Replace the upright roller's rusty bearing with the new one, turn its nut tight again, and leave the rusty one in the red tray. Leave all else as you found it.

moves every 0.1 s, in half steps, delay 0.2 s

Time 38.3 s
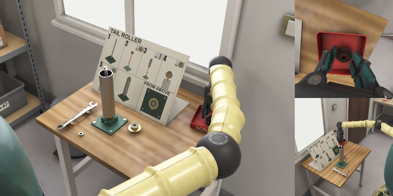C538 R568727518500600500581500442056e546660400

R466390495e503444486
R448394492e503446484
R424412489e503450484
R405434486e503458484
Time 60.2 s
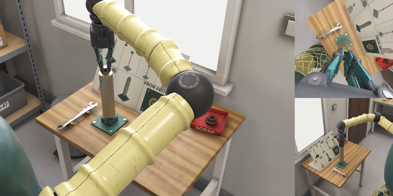C538 R462668516500600500599500513012e528625416

R500498500500600498500e494472494
R500498500500604498500
R500498500502602498500e494470492
R500498500502600498500
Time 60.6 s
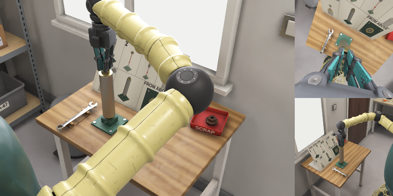C538 R462668516500600500585500448012e527621415

R500498500500602498500e490466492
R500498500500604498500
R500498500502602498500e488462492
R500498500502602498500
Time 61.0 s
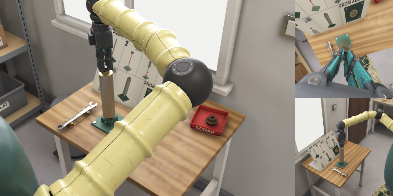C538 R462668516499600500523500403012e525614413

R500498500500602498500e482462495
R500498500500602498500
R500498500500602498500e478458493
R500498500500606498500e478458493
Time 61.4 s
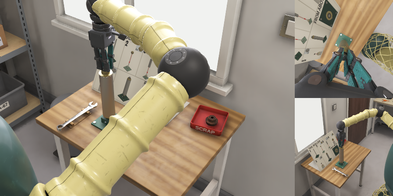C538 R462668516499600500448499415012e522606412

R500498500500608498500e474454493
R500498500500608498500e470452493
R500498500500606498500e466452493
R500498502500606498500e462450493
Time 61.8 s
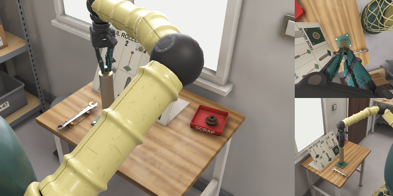C538 R462668516499600500402499480012e517597410

R500498502500608496500e458450496
R500498502500608496500
R500498500500606498500e452448494
R500496500500606498500e450452496
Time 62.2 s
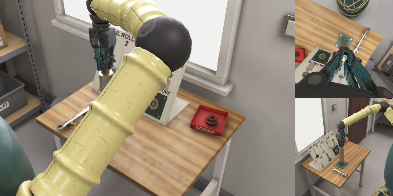C538 R462668516499600500419499558012e510587408

R500496500500606498500e444452496
R500496502500608498500
R500496502500608498500e434454498
R500496502500602496515
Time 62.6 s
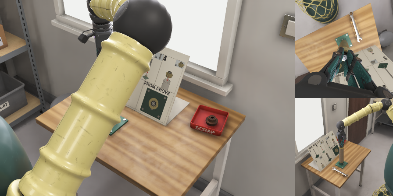C538 R462668516499600500488500599012e499576407

R500496502500570498500e452470500
R500496502500526498500
hold
hold
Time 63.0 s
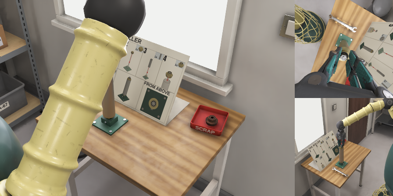C538 R462668517499600500548500588028e487568406

hold
hold
hold
R500500498500454500500e530518501
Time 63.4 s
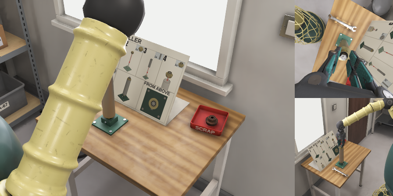C538 R462668517500600500548500588027e486567406

R498500498498410500500e560538502
R502502500498396500500
R500502500500394502500e560546504
R496500500500394502500e558548504
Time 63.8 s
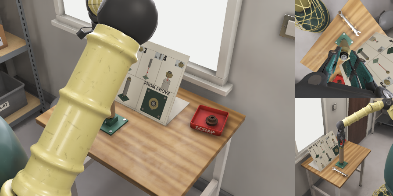C538 R462668516500600500505500600027e492571407

R500500500500394500500e552548506
R502502500498394500500e548550508
R500502500498394500500e544550508
R500500500500394500500
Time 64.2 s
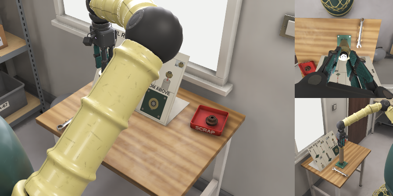C538 R462668516500600500431500572027e505581407

R498500500500394500500e534548509
R498500500498394500500
R500502500498394500500e530548509
R500500500500396500500
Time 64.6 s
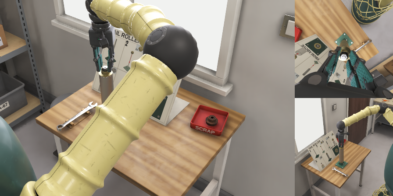C538 R462668516500600500400500498027e514592409

R500502500500394502500e524546509
R498500500498394500500e522548509
R500502500498394500500
R500500500498396500500e516538509
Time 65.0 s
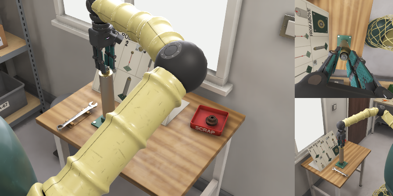C538 R462668516500600500433500426027e520602411

R498500498500398500500e516540509
R498500500500400500500e512536508
R500500500500400500500
R500500500498400500500e510534508
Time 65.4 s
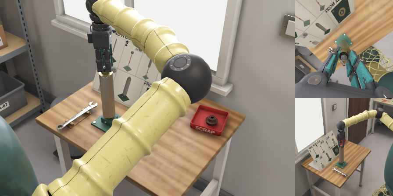C538 R462668516500600500506500400027e524611413

R498500500498398500500
R498502500498398502500e508534508
R500500500500400500500e508536508
R500502500500400500500
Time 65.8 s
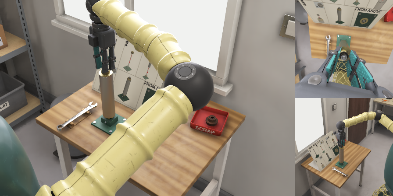C538 R462668516500600500575500434027e526618414

R500500500498400500500e504522504
R498500500498422500500
R500500500500464500500
hold
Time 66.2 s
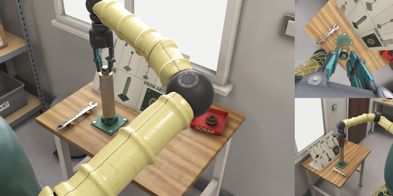C538 R462668516500600500600500502027e527625416

R500498500500500500500
R498500500500500500473
hold
hold
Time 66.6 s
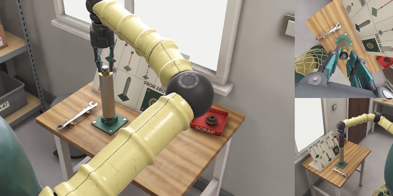C538 R463668516500600500599500511027e527625416

hold
hold
hold
R500498500500524500500e500502500
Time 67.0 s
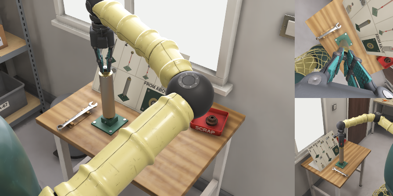C538 R462668516500600500599500511012e527625416

R500498500500566500500
R500498500502594500500e496474494
R500498500502602498500e496476494
R500498500500604498500
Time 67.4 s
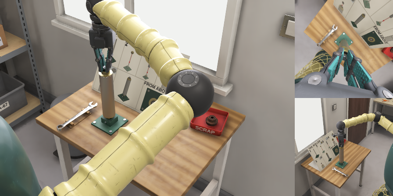C538 R462668516500600500598500478012e527624416

R500498500502604498500e492468494
R500498500502604498500
R500498500500604498500e488464494
R500498500500602498500e488468494
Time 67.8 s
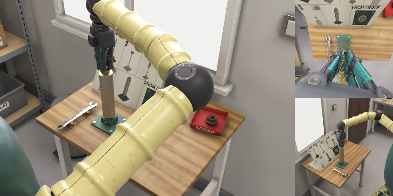C538 R462668516500600500552500415012e526618414

R500498500502602498500
R500498500500604498500e484460493
R500498500500604498500e484464495
R500498500502604498500e482460495
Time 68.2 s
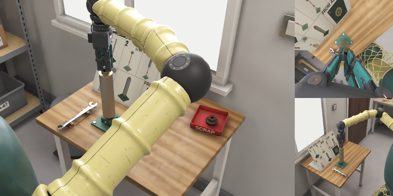C538 R462668516499600500476500403012e524610412

R500498500500604498500
R500498500500602498500e476454493
R500498500500606496500e474456493
R500498500500608498500
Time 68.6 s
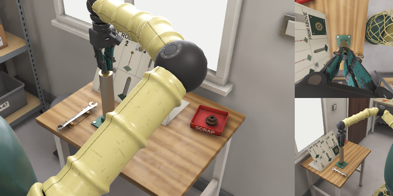C538 R462668516499600500414499449012e520602411

R500498500500608498500e466450493
R500498502500608498500e464452495
R500498500500610498500e460450494
R500498500500608498500e454450494
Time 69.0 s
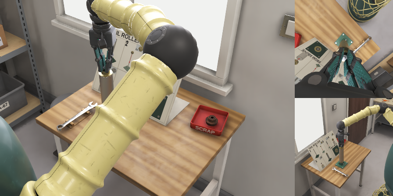C538 R462669516499600500404499529012e514592409

R500498500500608498500e450450496
R500498500500606496515e448450496
R500498500500570496500
R500498502500526498500
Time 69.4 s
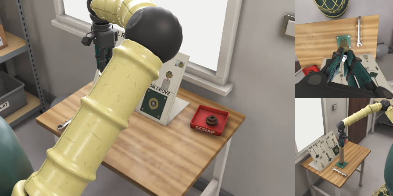C538 R462669516499600500458499591012e505581407

R500498502
hold
hold
hold
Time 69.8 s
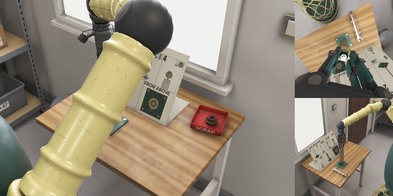C538 R462668517500600500478500598027e500577407

hold
R500500498500456500500e522520501
R500500498498414500500
R502502500498400500500e548548506
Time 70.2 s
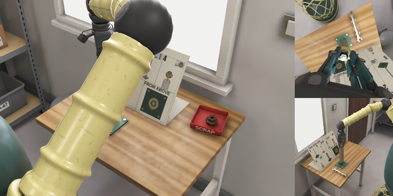C538 R462668516500600500474500596027e500577407

R500502502500398502500
R500502500500398502500e540548506
R500500498500398500500e536548509
R498500500498400500500e532546509
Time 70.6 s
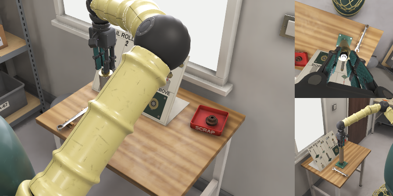C538 R462668516500600500414500551027e509586408

R498500500498400500500e528544509
R500502500500400500500e526544507
R500500500500398500500e524544507
R500500500500400500500
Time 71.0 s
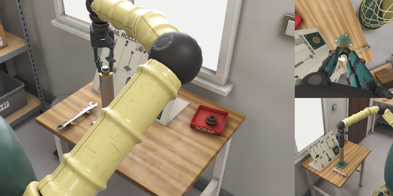C538 R462668516500600500403500475027e517596410

R500502500500400500500e518540509
R498500500498398500500
R500500500498398500500e514538509
R498500500500398500500e516540509
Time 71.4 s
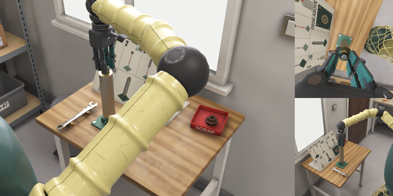C538 R462668516500600500448500415027e522606411

R498502500500400500500
R500500500498400500500e510534508
R500500500498400500500
R500500500500400502500e508534508
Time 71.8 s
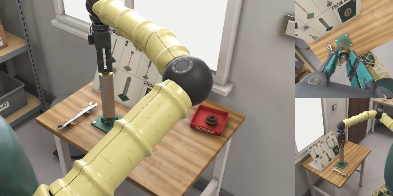C538 R462668516500600500524500403027e525613413

R498500500500400500500e508536508
R500500500500400500500
R500500500498406500500e504524506
R498500498498442500500
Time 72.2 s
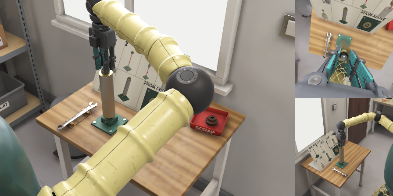C538 R462668516500600500585500447027e527621415

R500502500500480500500
hold
R500500500500502500473
hold
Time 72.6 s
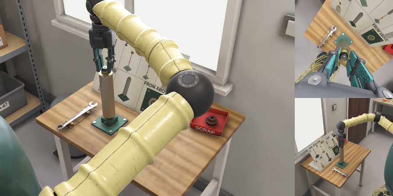C538 R463668516500600500598500481027e527624416

R498500500500500500500
hold
R500498500500506500500
R500498500500542500500e498490498
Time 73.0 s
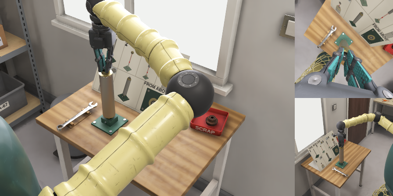C538 R462669516500600500598500481012e527624416

R500498500500578500500e496480496
R500498500500594498500e494474494
R500498500502596498500
R500498500502596498500e492470494
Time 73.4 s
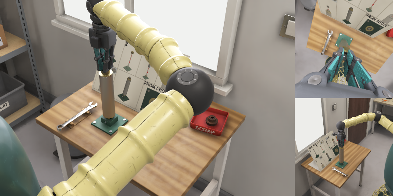C538 R462669516500600500582500443012e527622415

R500498500500596498500
R500498500500598498500e490468494
R500498500502596498500
R500498500500596498500e486464495
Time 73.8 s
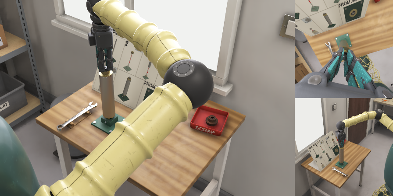C538 R462669516499600500522500403012e525616414

R500498500500596498500
R500498500500598498500e484462493
R500498500500596498500e484466495
R500498500500596498500e480460495
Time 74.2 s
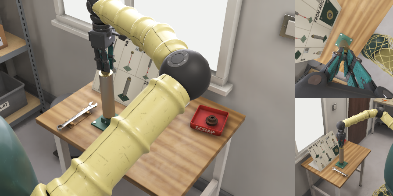C538 R462669516499600500450499413012e523608412

R500498500500596498500e476458495
R500498500500596496500e474458495
R500498500500596496500
R500498500500598498500e470454493
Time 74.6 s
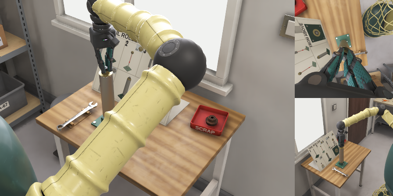C538 R462669516499600500405499470012e519600410

R500498500500596498500e470458495
R500498500500588498500
R500498500500580498500e468462495
R500498500500570498500
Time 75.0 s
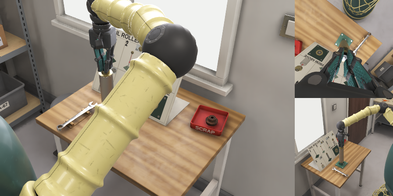C538 R462669516499600500409499541012e513591409

R500498500500562498500e476474497
R500498500500550498500
R500498500500538500500
R500498500500524500500
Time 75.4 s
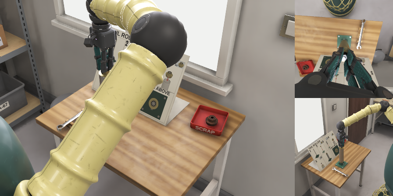C538 R462669516500600500438500578013e508584408

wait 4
R500496500
hold
hold
R500496500500506500513
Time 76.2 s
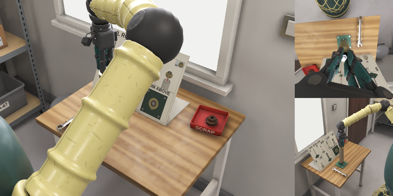C538 R462669516500600500447500585014e505582408

hold
hold
R498500500
R498494500
R500482500
